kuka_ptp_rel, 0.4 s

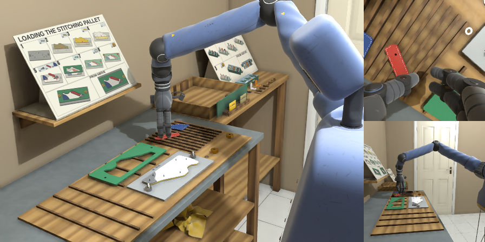R joints 129 37 -146 85 -62 33 7, 856 -459 68, -1 1 -100, -55 83 1, 19, tips 0 -21 176, 15 20 178, -15 20 179. Torso joints 477. Base. Camera -132 906 826, 51 -77 -39, -84 -54 -3

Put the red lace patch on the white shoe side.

PTP_REL {A1 -3.85, A2 1.82, A3 3.96, A4 -7.13, A5 -5.29, A6 -0.56, A7 -26.66}
GRIP(18.4)
